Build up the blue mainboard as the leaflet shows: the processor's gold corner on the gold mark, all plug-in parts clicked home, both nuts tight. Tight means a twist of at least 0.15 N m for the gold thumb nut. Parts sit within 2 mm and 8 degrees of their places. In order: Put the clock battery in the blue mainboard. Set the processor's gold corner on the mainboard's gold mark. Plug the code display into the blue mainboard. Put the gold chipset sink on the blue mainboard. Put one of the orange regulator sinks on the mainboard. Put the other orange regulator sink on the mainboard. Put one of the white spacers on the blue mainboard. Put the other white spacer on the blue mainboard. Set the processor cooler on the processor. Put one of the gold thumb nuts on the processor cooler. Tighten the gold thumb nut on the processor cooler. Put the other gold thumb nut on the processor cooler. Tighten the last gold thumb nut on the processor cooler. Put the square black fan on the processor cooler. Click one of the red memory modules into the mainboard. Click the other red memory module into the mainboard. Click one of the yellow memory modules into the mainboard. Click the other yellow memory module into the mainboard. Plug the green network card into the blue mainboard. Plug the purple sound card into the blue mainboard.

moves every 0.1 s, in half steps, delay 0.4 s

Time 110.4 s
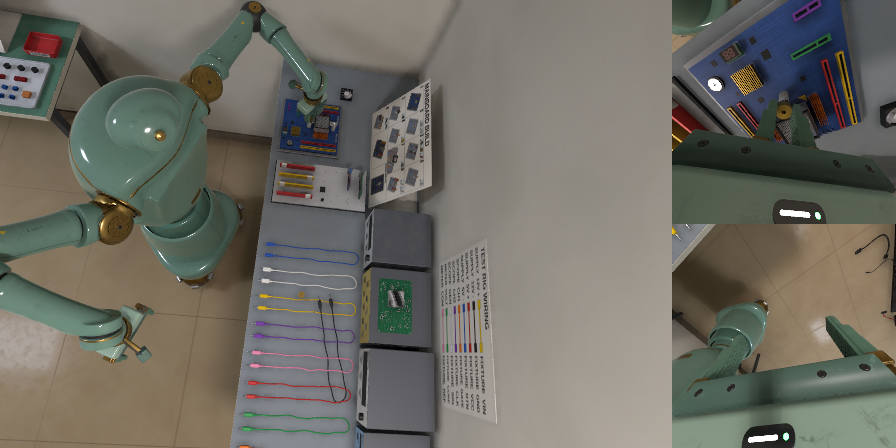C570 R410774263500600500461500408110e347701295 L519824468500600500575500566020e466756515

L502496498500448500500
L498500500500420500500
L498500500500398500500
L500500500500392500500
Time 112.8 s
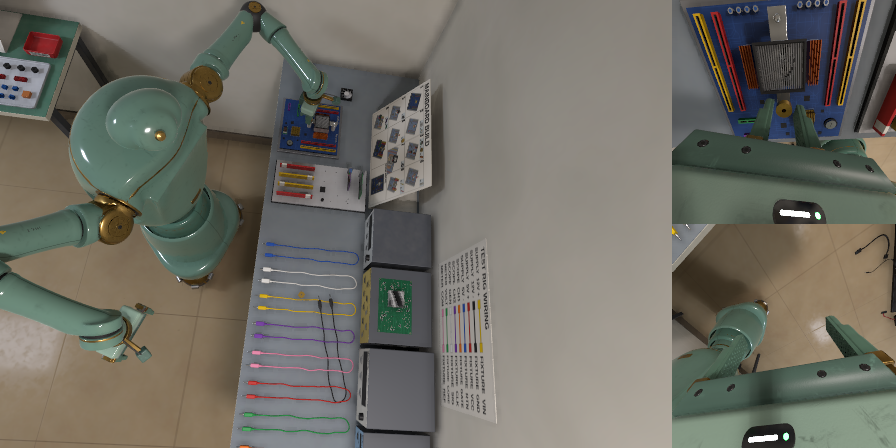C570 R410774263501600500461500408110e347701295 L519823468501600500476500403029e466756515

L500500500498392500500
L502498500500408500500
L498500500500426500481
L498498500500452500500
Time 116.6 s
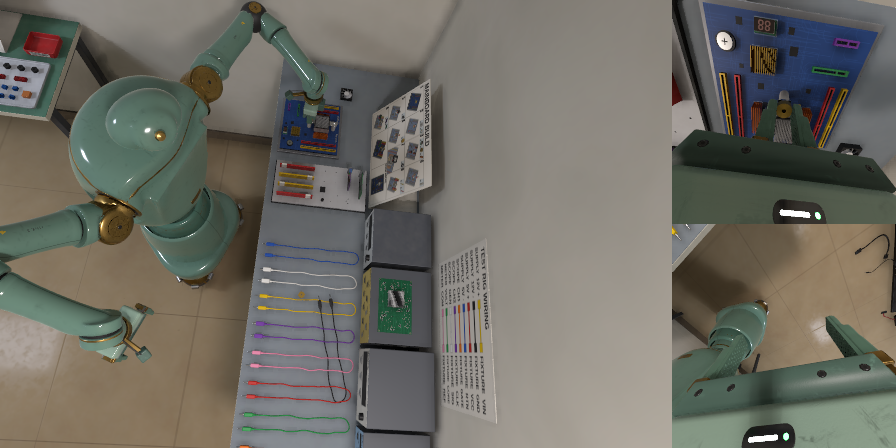C570 R410774263500600500461500408110e347701295 L519823467500600500525500597020e466756515

L500500500500538500509
L500498500500506500500
L498498500500474500500
Re500500500 L498500502500448500500e498506500
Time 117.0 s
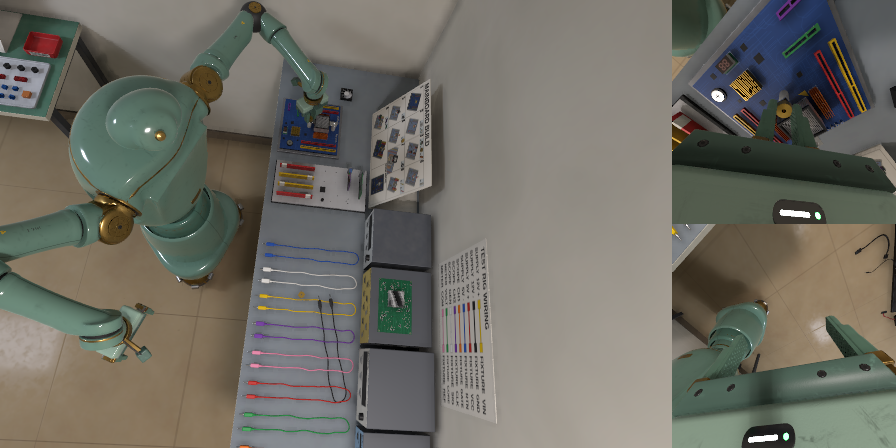C570 R410774263501600500461500408110e347701295 L519823468500600500584500554020e466756515

L500500500500420500500
L502498500500398500500
L498500500500390500500
L498500500500388500500
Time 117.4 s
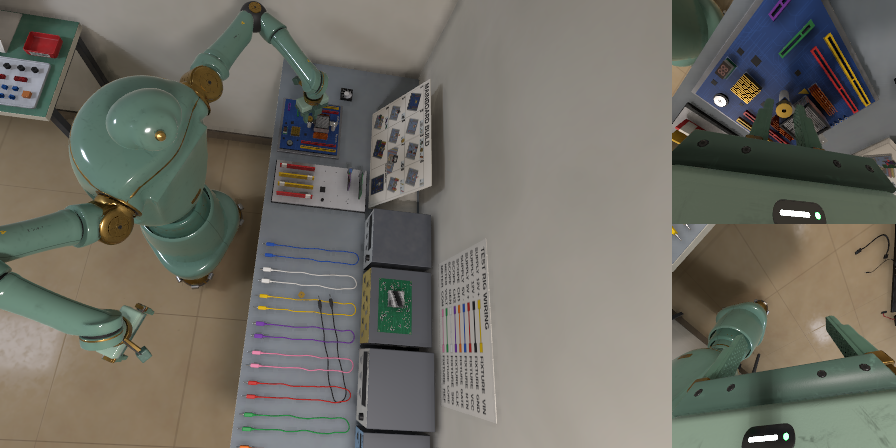C570 R410774263500600500461500408110e347701295 L519823468500600500583500557029e466756515

L500498500500388500500
L500498500500388500500
L500500500500390500500
L498500500500390500500
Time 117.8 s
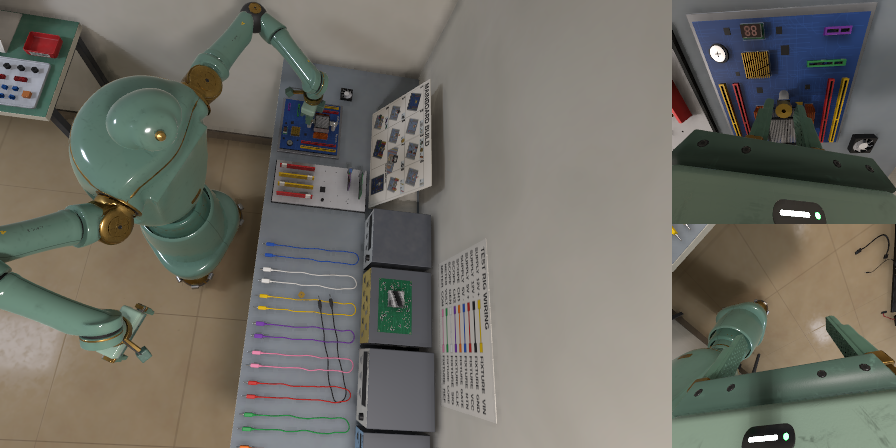C570 R410774263500600500461500408110e347701295 L519823468501600500522500597029e466757515

L498500500500390500500
L500498500500388500500
L500498500500390500500
L500500500500388500500
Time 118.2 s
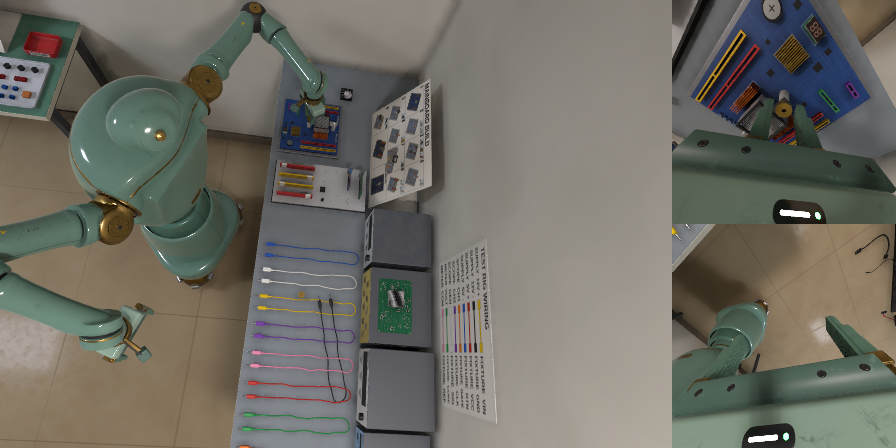C570 R410774263500600500461500408110e347701295 L519823468500600500443500582029e466757515

L500500500500388500500
L498500500500390500500
L498498500500390500500
L500498500500388500500
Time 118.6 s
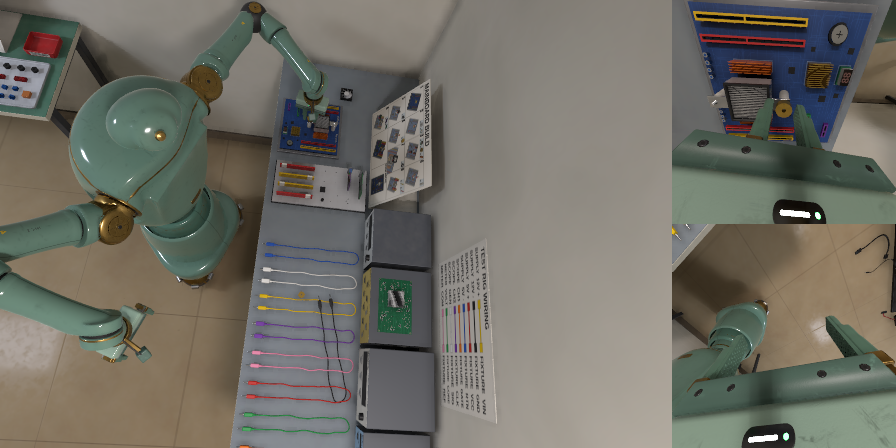C570 R410774263500600500461500408110e347701295 L519823467500600500401500513029e466757515

L500500500498388500500
L500500500498388500500
L500498502500388500500
L498500500500390500500
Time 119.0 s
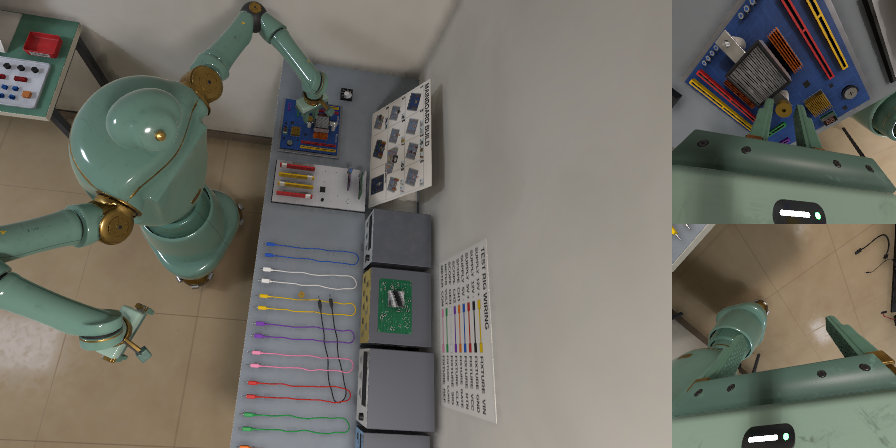C570 R410774263500600500461500408110e347701295 L519823468500600501424501435029e466756515

L498500500500390500500
L500498500500388500500
Re500500500 L500498500500390500500e500508500
L500500500500392500500
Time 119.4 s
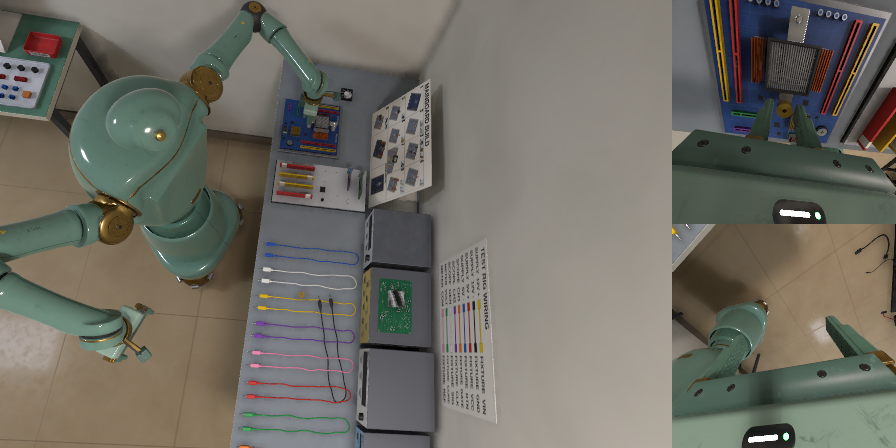C570 R410774263500600500461500408110e347701295 L520823468500600500497500400029e466756515

L500498500500408500500
L498500500500428500481
L500500500500452498500
L498500500500472500500
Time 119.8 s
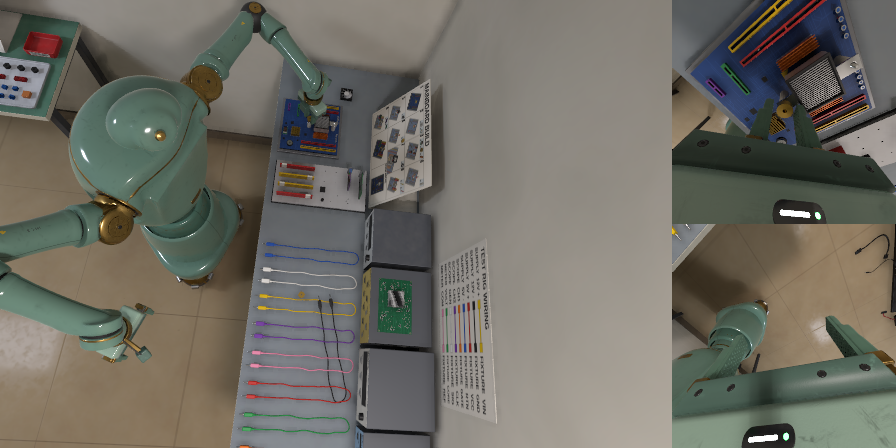C570 R410774263500600500461500408110e347701295 L519823468500600500571500430029e466757515

L498500500500488500500
hold
hold
hold
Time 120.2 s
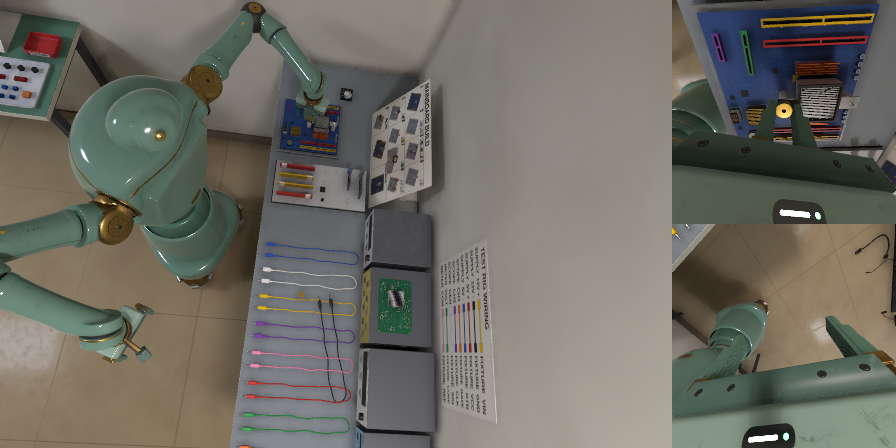C570 R410774263501600500461500408110e347701295 L519823468501600501596500471021e466757515

hold
L498500500500528500500
L498500500500558500500
L498500500500586500500
L498500500500604500500
L498500500500612500500
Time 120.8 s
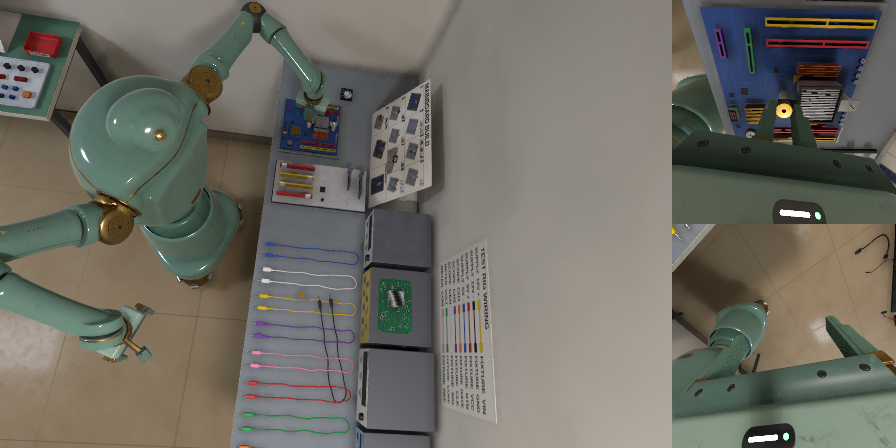C570 R410774263500600500461500408110e347701295 L519823468501600501596500471021e466757515

L498500500500614500500
L498500500500614500500
L498500500500614500500
L498500500500614500500
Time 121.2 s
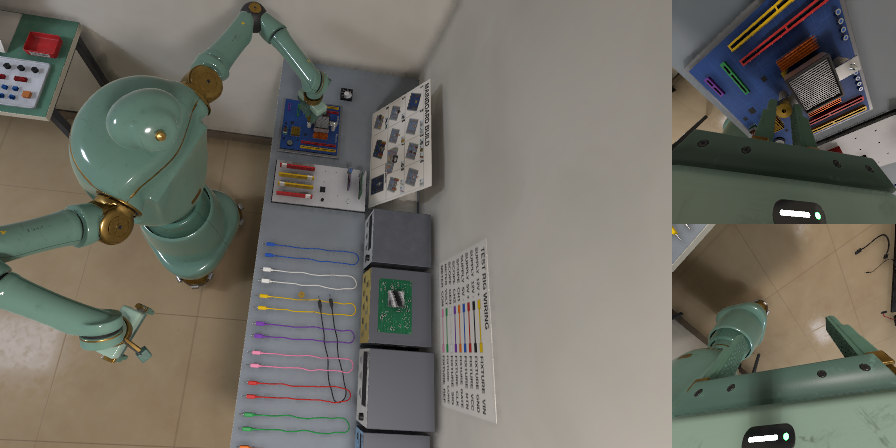C570 R410774263500600500461500408110e347701295 L520823468501600500558500418021e466757515

L498500500502614500500
L498500500502614500500
L498500502502614500500
L498500502502614500500
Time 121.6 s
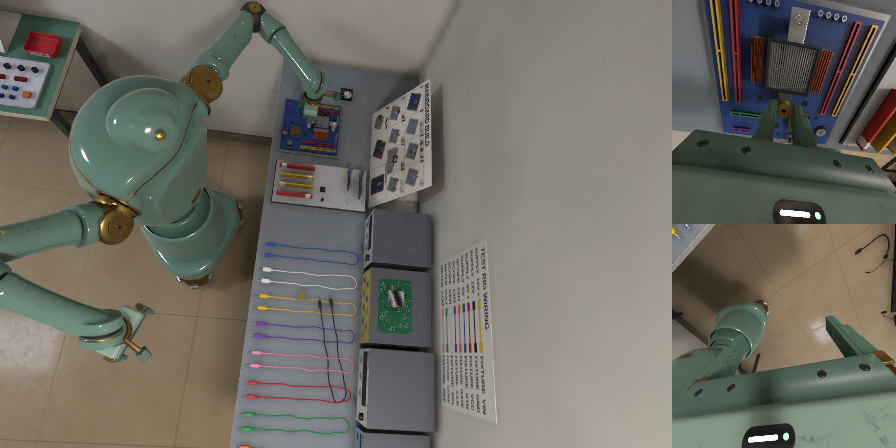C570 R410774263500600500461500408110e347701295 L520823467501600500477500403021e466757515

L498500502502614500500
L498500502502616500500
L498500502500614500500
L498500502500614500500
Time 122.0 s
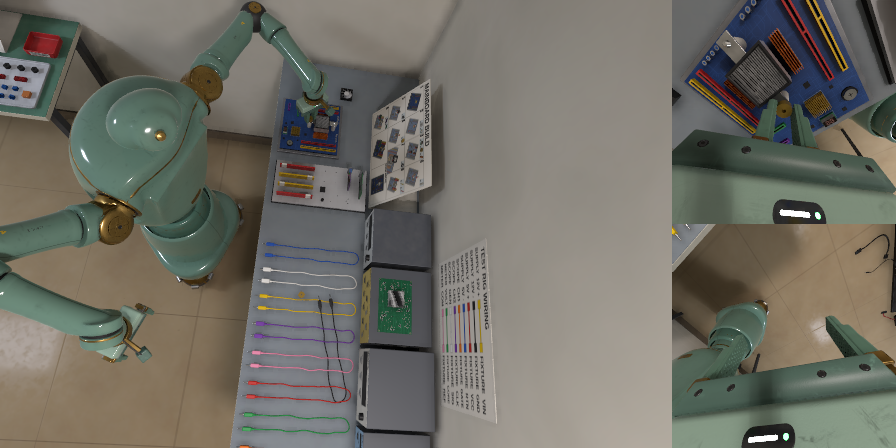C570 R410774263500600500461500408110e347701295 L519823467501600500413500451021e466756515

L500500502502616500500
L500500502502616500500
L500500502500612500500
L500500502500612500500
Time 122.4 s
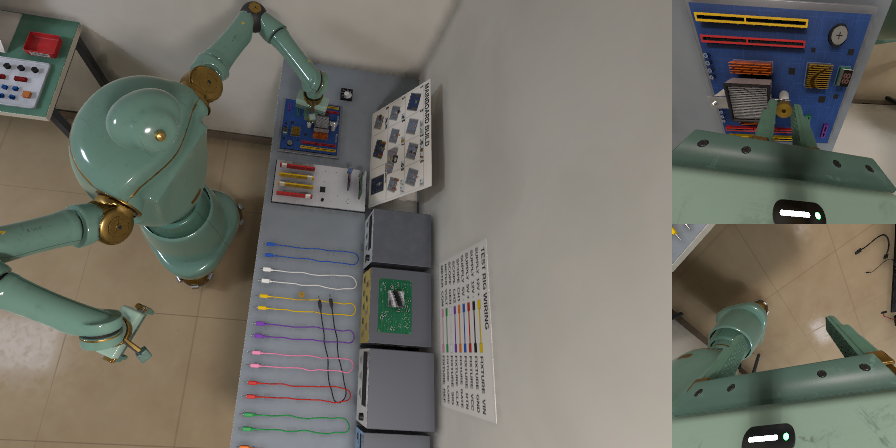C570 R410774263500600500461500408110e347701295 L519823467500600500406500533021e466756515

L500500502500612498500
L500500502500612498500
L500500500500612500500
L500500500502612500500
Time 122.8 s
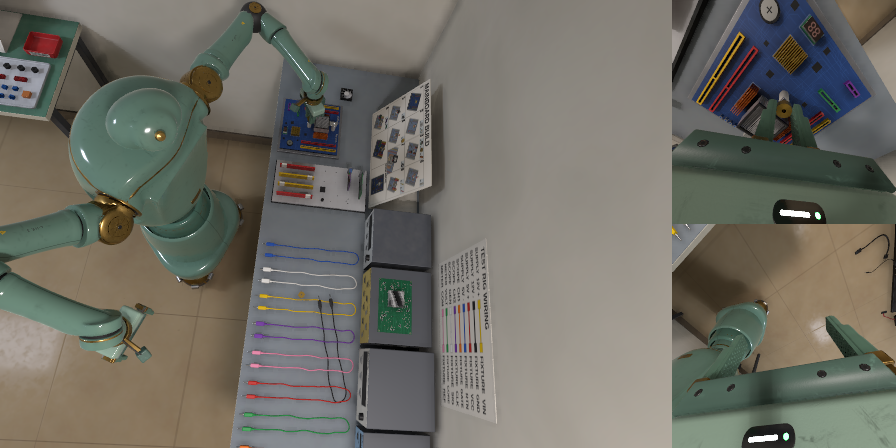C570 R410774263501600500461500408110e347701295 L519823467500600500463500593021e466757515

L500500500500608500500
L500500500500594500500
L500500500500574500515
L500500500500538500508
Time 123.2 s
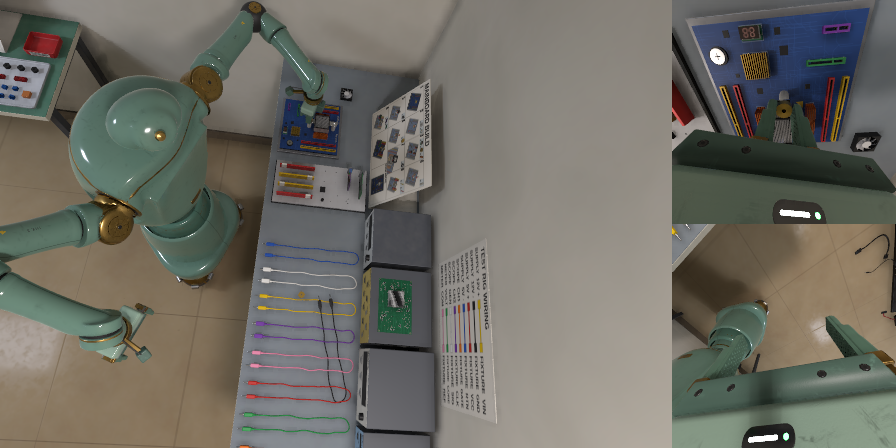C570 R410774263501600500461500408110e347701295 L519823468500600500545500589021e466756515

L500500500500504500500
L498498500500474500500
Re498500500 L498498500500448500500e496506502
L500500500500420500500
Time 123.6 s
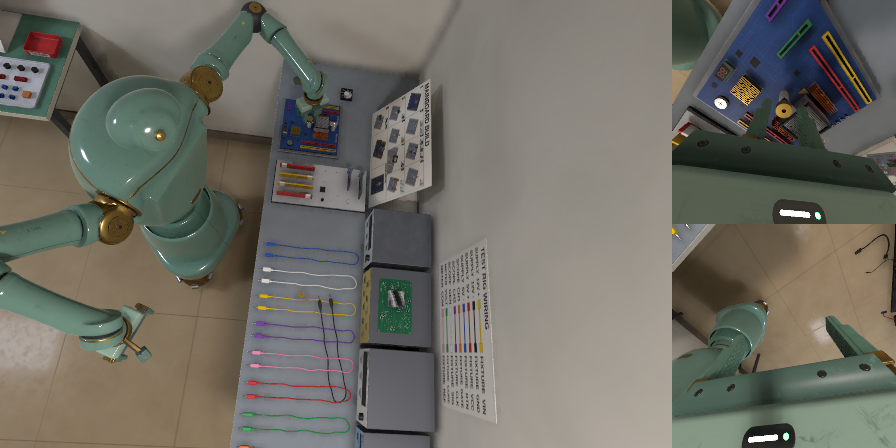C570 R410774263500600500461500408110e347701295 L519824468500600500589500546036e466756515

L502498500500400498500
L498500502500390500500
L498500500500388500500
L500500500500388500500
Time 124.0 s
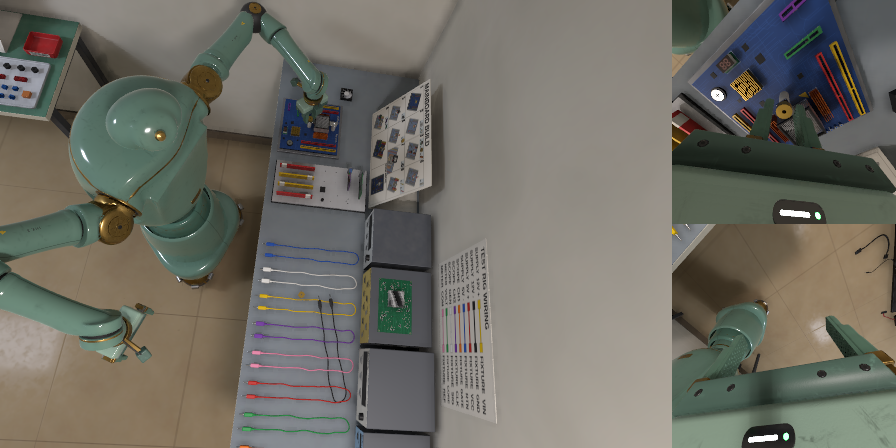C570 R410774263501600500461500408110e347701295 L519823467500600500574500567029e466757515

L500500500500390500500
L500498500500390500500
L498498500500388500500
L498500500500388500500
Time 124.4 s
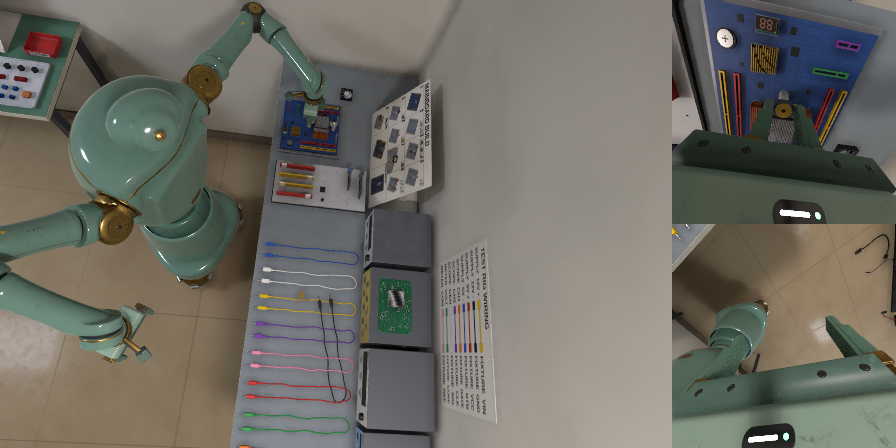C570 R410774263501600500461500408110e347701295 L519824468500600500501500600029e466757515

L500500500500388500500
L500500500500390500500
L500498500500388500500
L500498500500388500500
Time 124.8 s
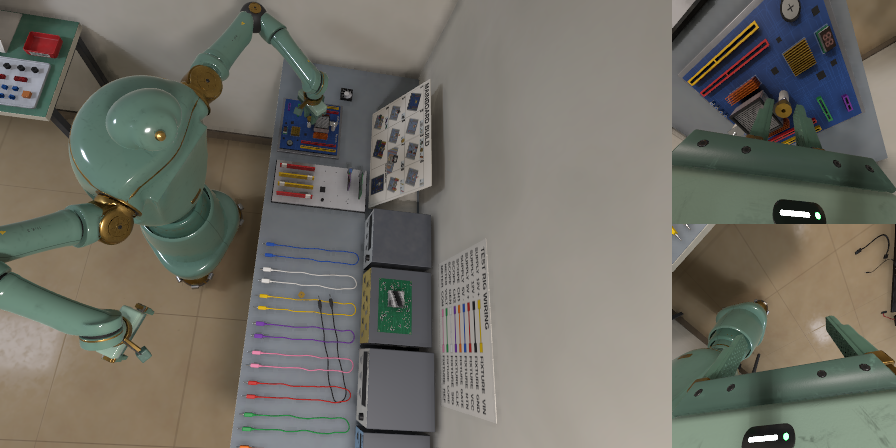C570 R410774263500600500461500408110e347701295 L519824468500600500427500568029e466757515

L498500500500390500500
L500500500500388500500
L500498500500390500500
L500498500498388500500
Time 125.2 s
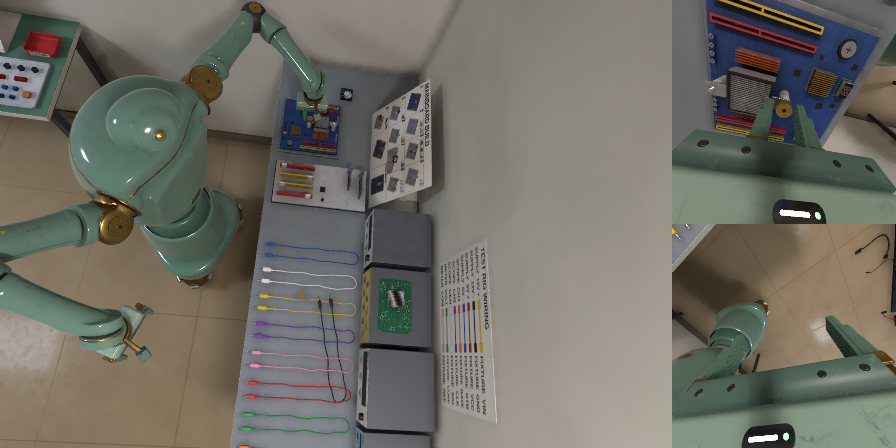C570 R410774263500600500461500408110e347701295 L519823468500600500400500492029e466757515

L498500500498388500500
L498500500500388500500
L500500500500390500500
L500500500500390500500
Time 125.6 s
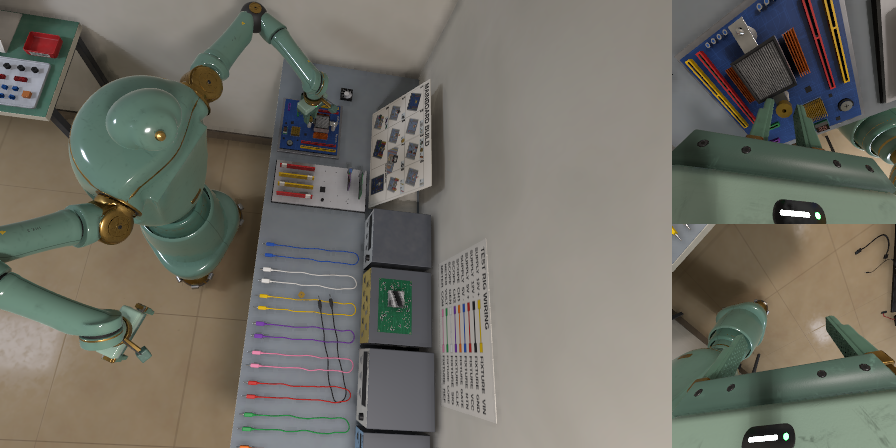C570 R410774263500600500461500408110e347701295 L519823467500600501438501421029e466757515

L500498500500390500500
L498498500500388500500
L498500500500392500500
L500500500500408500500
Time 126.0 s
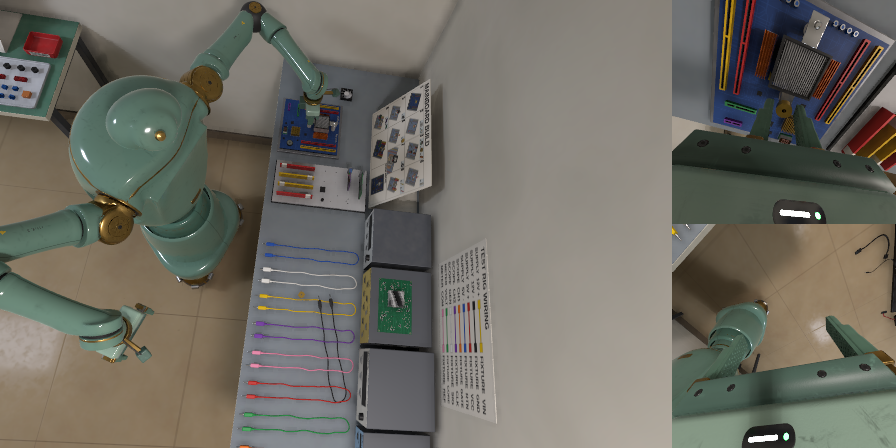C570 R410774263500600500461500408110e347701295 L519824468500600500517500401029e466756515

L500498500498426500481
Re500500500 L500498500498452500500e496506502
L500498500500472500500
hold
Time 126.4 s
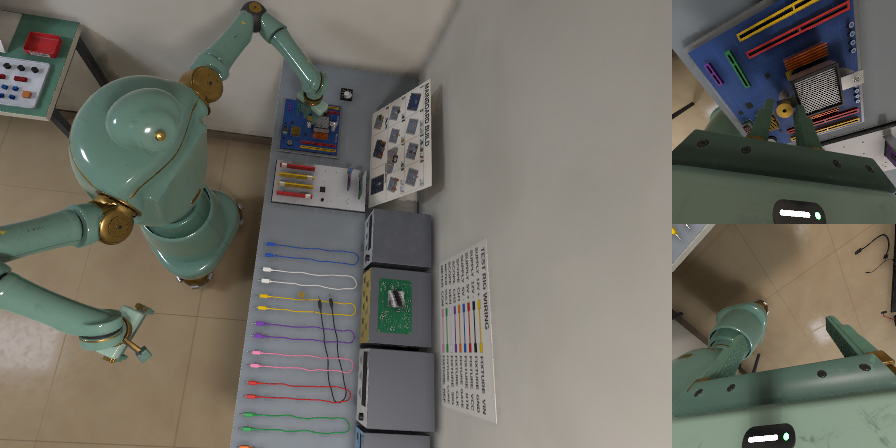C570 R410774263500600500461500408110e347701295 L519824468500600501583500444029e466756515

hold
hold
hold
hold
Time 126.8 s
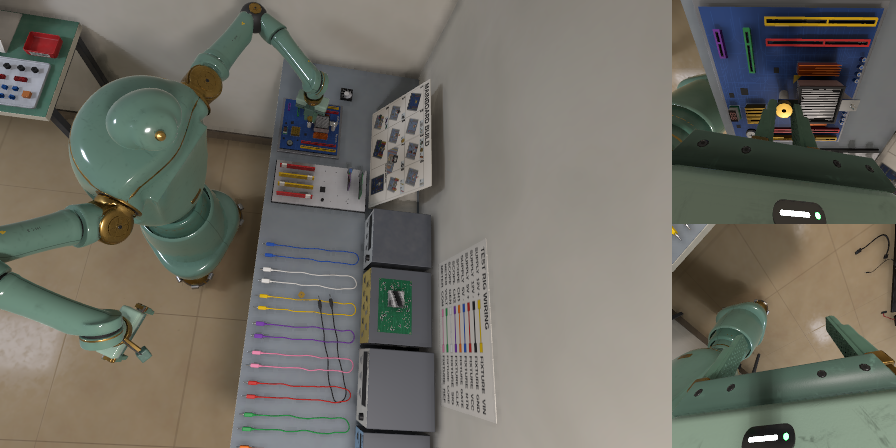C570 R410774263500600500461500408110e347701295 L519824467500600500596500473021e466757515

L498498500500528500500
L498498500500558500500
L498500500500584500500
L500500500500604498500
L500500500500612498500
L500498500500612500500
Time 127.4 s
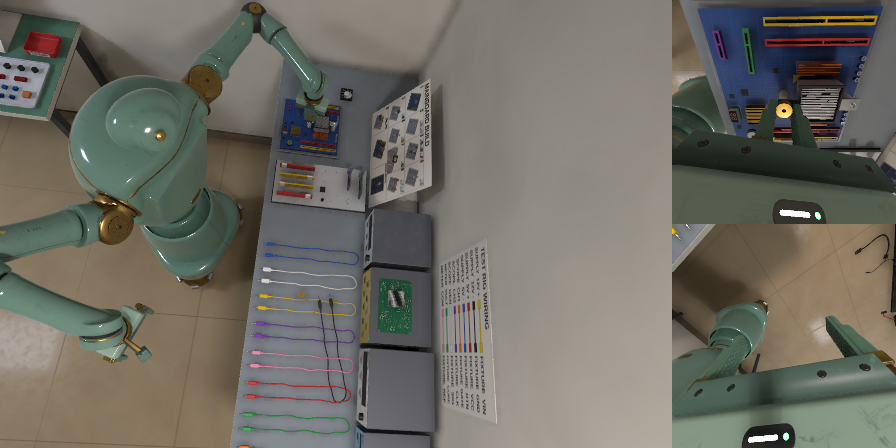C570 R410774263500600500461500408110e347701295 L519824467500600500594500466021e466757515

L500498500500612500500
L500500500500612500500
L498498500500612500500
L498498500500612500500
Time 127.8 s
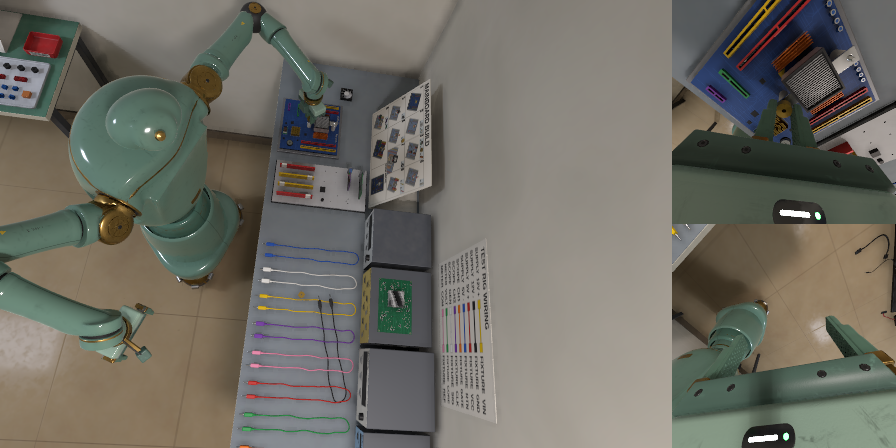C570 R410774263501600500461500408110e347701295 L519824467501600500548500412021e466757515

L500498500500612500500
L500500500500614500500
L500498500500614498500
L500498500500614498500
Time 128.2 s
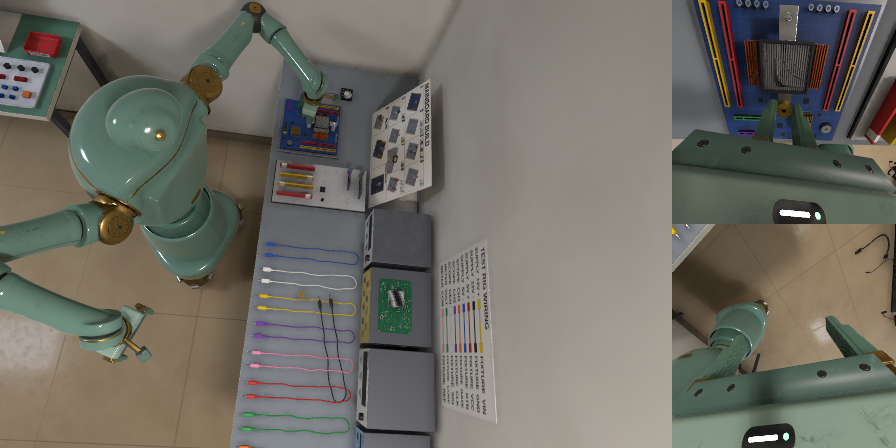C570 R410774263500600500461500408110e347701295 L519824467500600500466500406021e466757515

L498498500500612500500
L498500500502612500500
L498498500502612500500
L500498500500612500500
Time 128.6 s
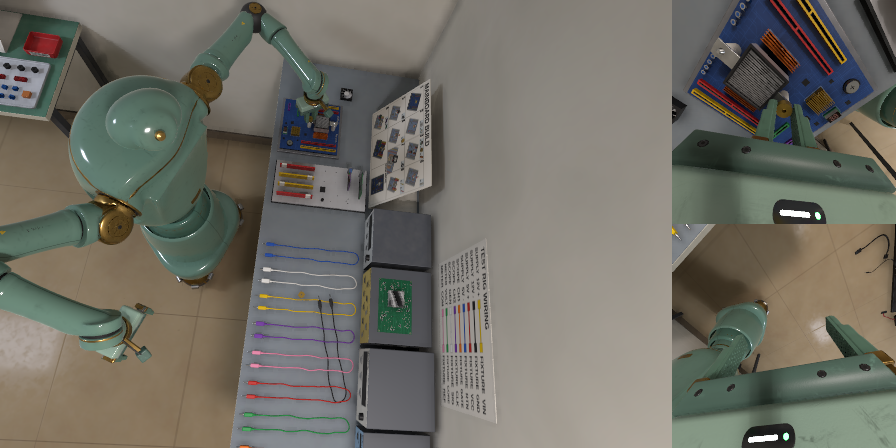C570 R410774263501600500461500408110e347701295 L519824467500600500407500462021e466757515

L500498500500612500500
L498500500500612500500
L498498500500612500500
L498498500500614500500
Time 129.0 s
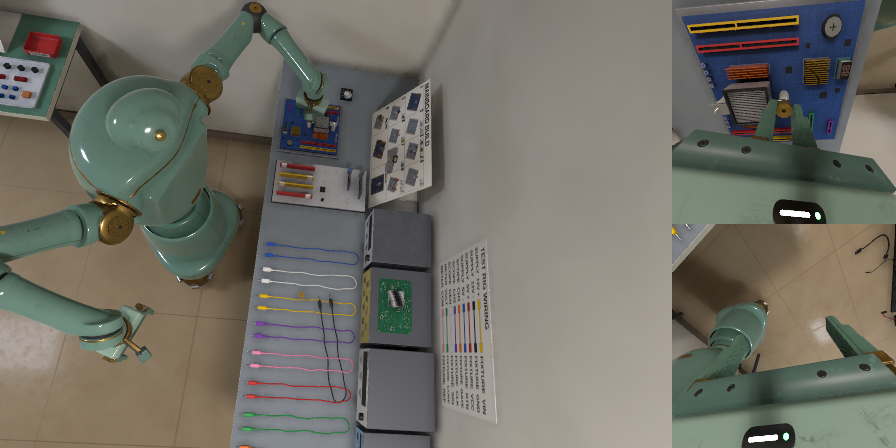C570 R410774263500600500461500408110e347701295 L519824467500600501410500544021e466757515

L498498500500612500500
L498500500500614500500
L498500500500614500500
L498500500500610500500
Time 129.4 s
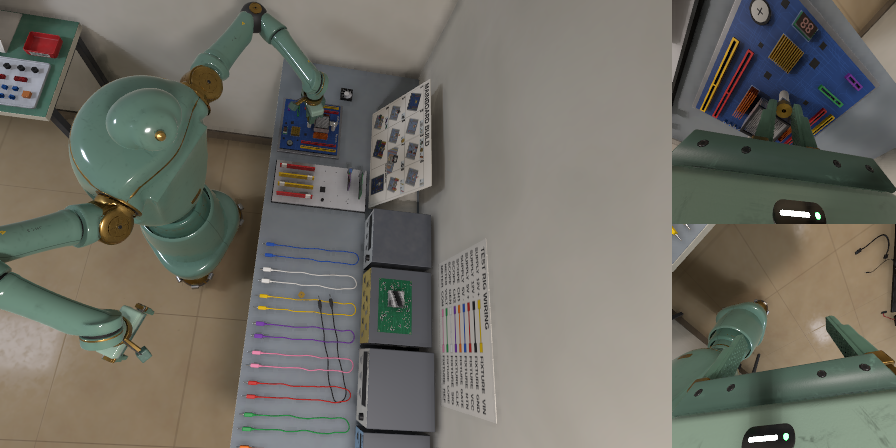C570 R410774263500600500461500408110e347701295 L519824467500600501473500596021e466757515

L498500500500594500500
L498498500500572500515
L498498500500538500508
L500500502500506500500
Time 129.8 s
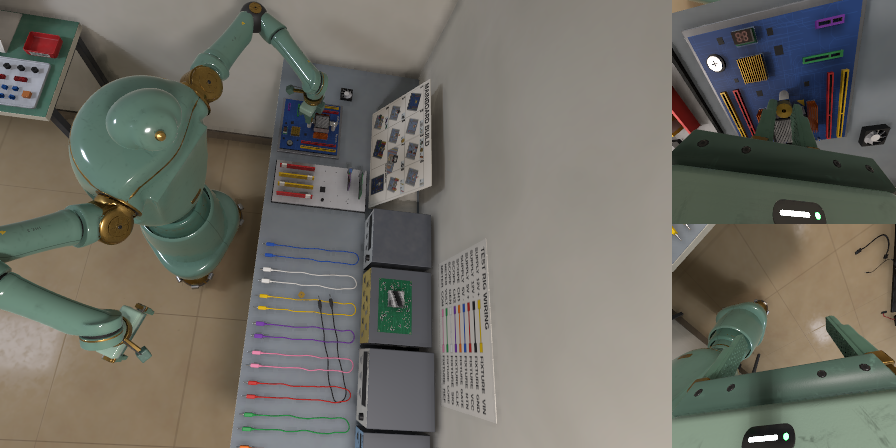C570 R410774263500600500461500408110e347701295 L519824467500600500554499584021e466757515

L500500502500474500500
L500500500500446500500
L500498500500418500500
L500498500500400500500
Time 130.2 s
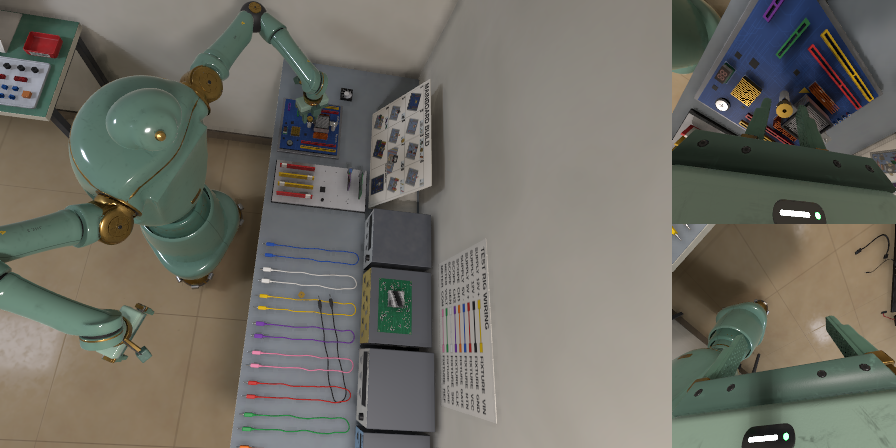C570 R410774263500600500461500408110e347701295 L519824467501600500589499545034e466756515

Re500500500 L500500500500392500500e500508500
L500500500500390500500
L500498500500388500500
L498500500500388500500
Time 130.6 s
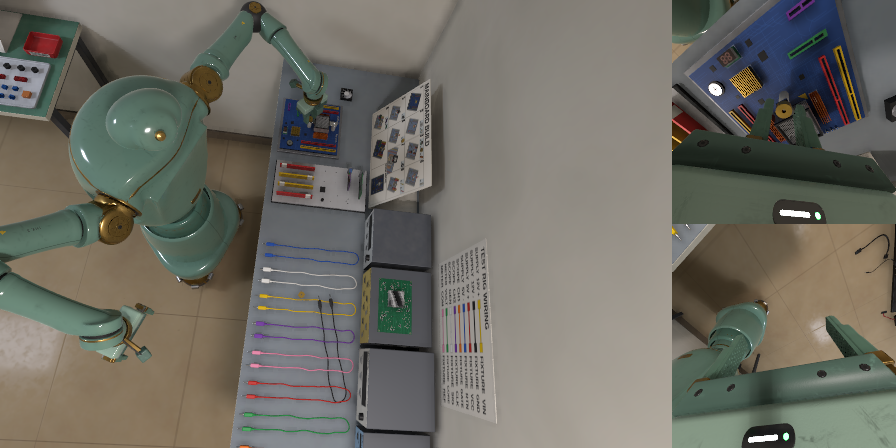C570 R410774263500600500461500408110e347701295 L519824468500600500567499575029e466756515

L500498500500390500500
L498500500500390500500
L500500500500390500500
L500498500500388500500
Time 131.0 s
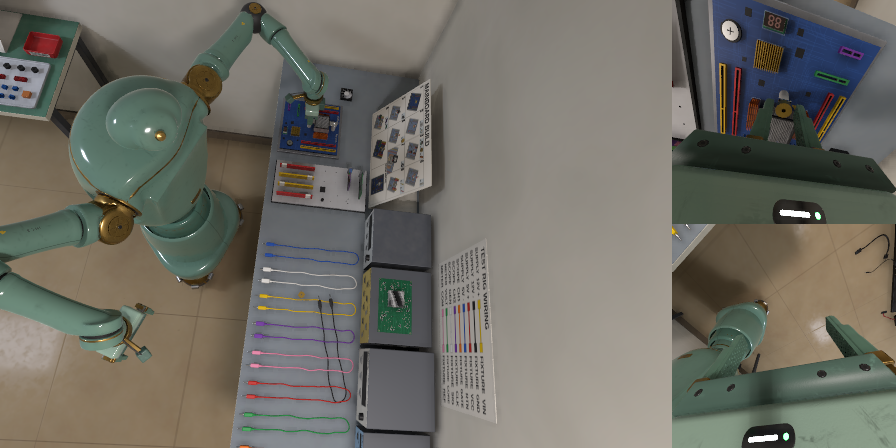C570 R410774263500600500461500408110e347701295 L519824468500600500491500600029e466757515

L500498500500390500500
L498500500500390500500
L498500500500388500500
L500498500500390500500
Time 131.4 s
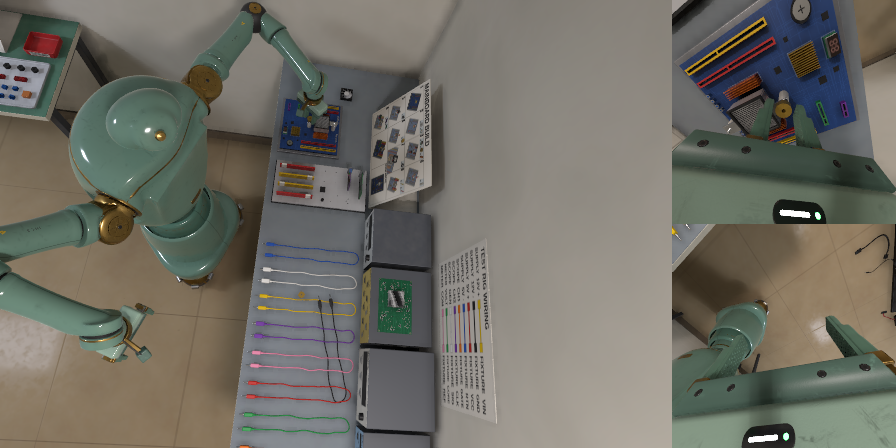C570 R410774263500600500461500408110e347701295 L519824468500600500420500560029e466757515

L500498500500390500500
L500500500500390500500
L500500500500390500500
L498500500498388500500
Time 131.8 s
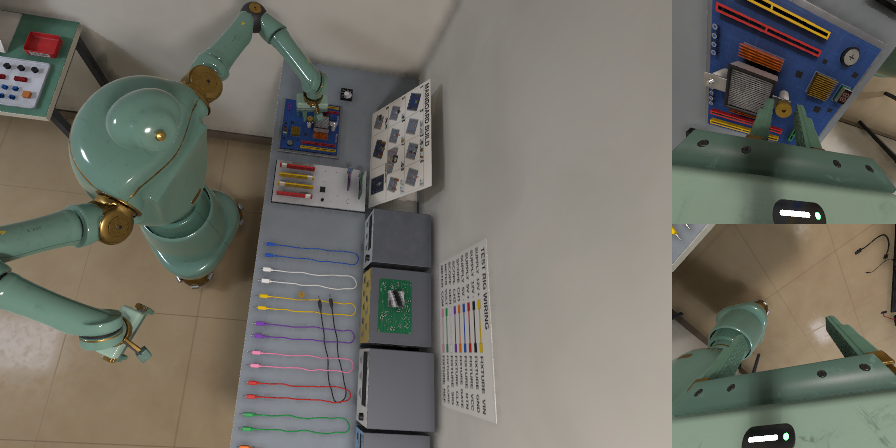C570 R410774263500600500461500408110e347701295 L519824468500600500402501482029e466757515

L498500500498388500500
L500498500500388500500
L500498500500390500500
L500500500500388500500
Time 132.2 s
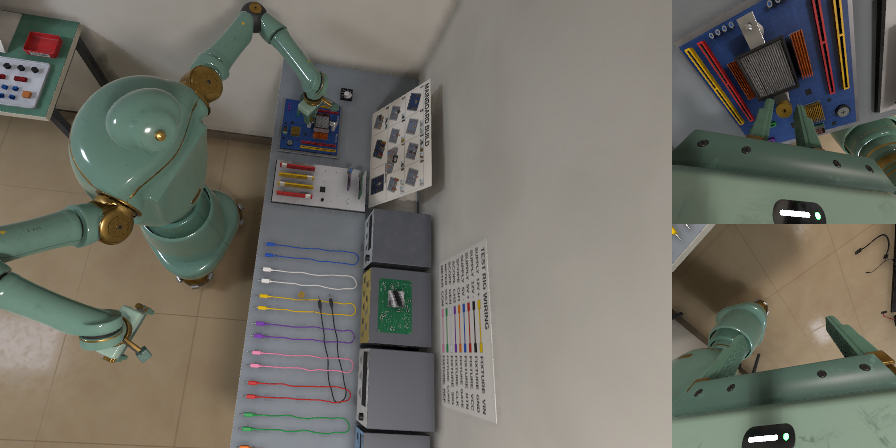C570 R410774263500600500461500408110e347701295 L519824468500600501447501415029e466757515

L500500500500388500500
L500500500500394500500
L498498500500408500500
L498498500500426500481
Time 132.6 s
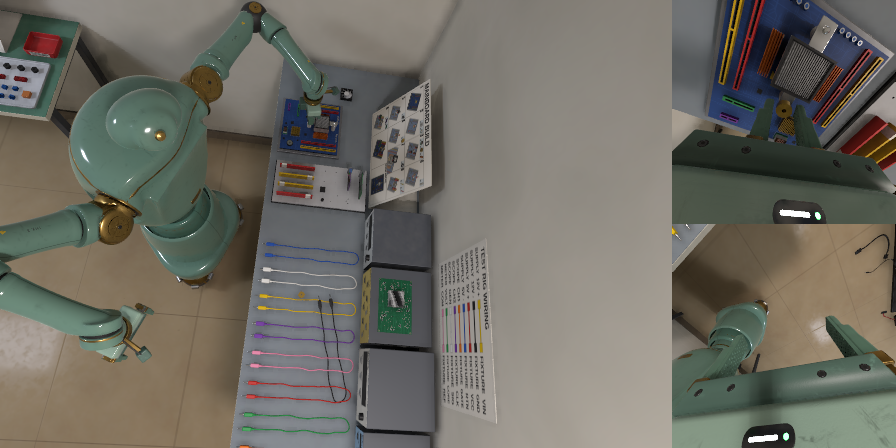C570 R410774263500600500461500408110e347701295 L519824468500600500527500404029e466756515

L500498500500452500500
L500500500500472500500
hold
hold
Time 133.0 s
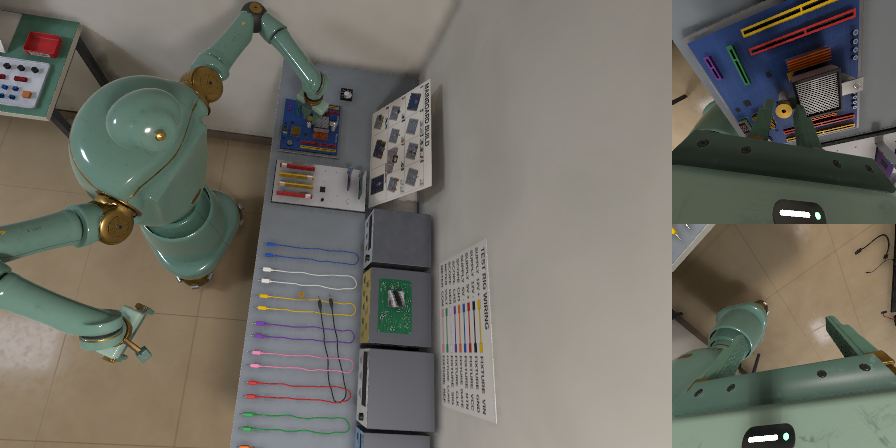C570 R410774263500600500461500408110e347701295 L519824467500600501587500450029e466756515

hold
hold
hold
L498500500500528500500
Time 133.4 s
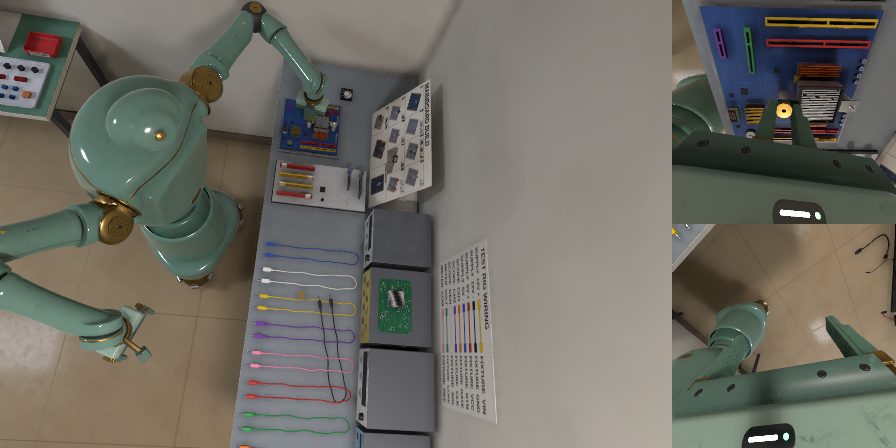C570 R410774263500600500461500408110e347701295 L519824468500600501596500474020e466756515

L498500500500558500500
L498500500500584500500
L500500500500602500500
L500500500500608500500
L498500500500610500500
L498500500500610500500
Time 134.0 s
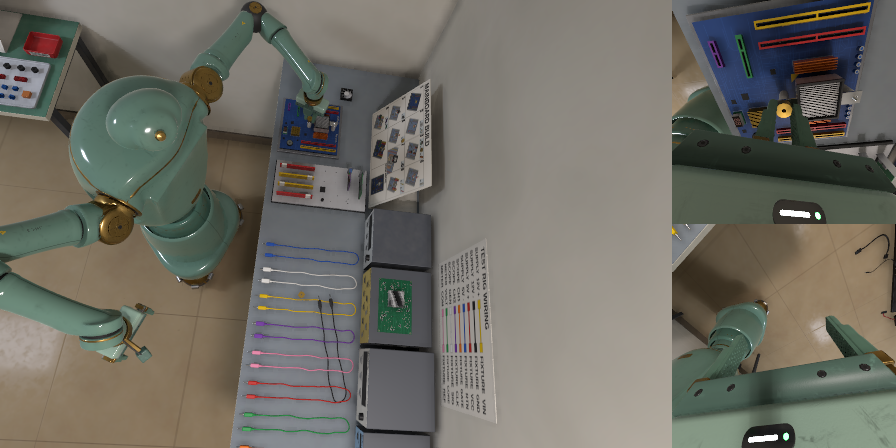C570 R410774263500600500461500408110e347701295 L519824467500600501589500454020e466756515

L498500500500612500500
L498500500500610500500
L498500500500612500500
L498500500500612500500
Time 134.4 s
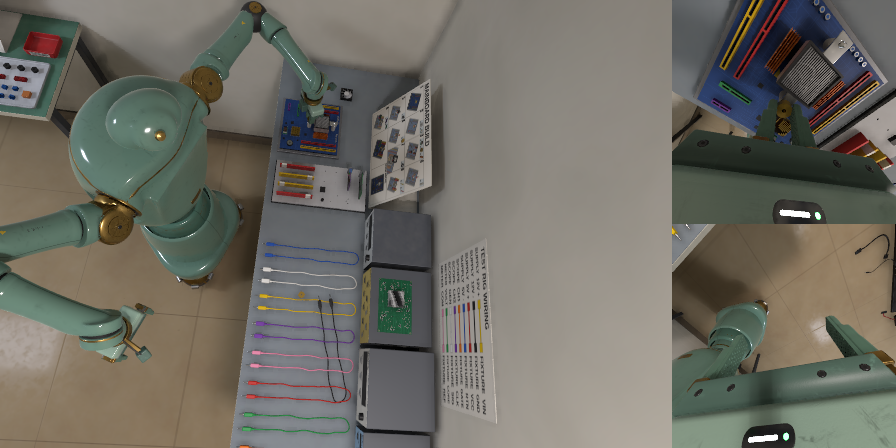C570 R410774263500600500461500408110e347701295 L519824467500600500530500405020e466756515

L498500500500612500500
L498500500500610500500
L498500500500610500500
L498500500500612500500
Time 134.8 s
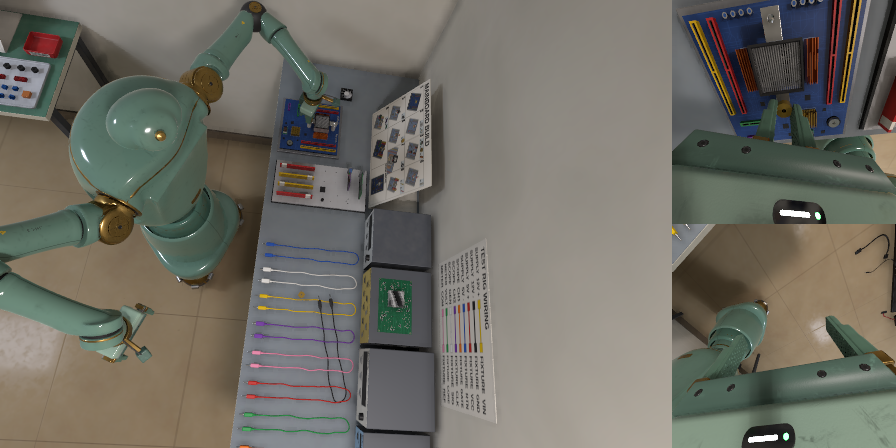C570 R410774263500600500461500408110e347701295 L519824467501600500450501413020e466756515

L498500500500612500500
L500500500502610500500
L500500500502606500500
L498500500500592500500
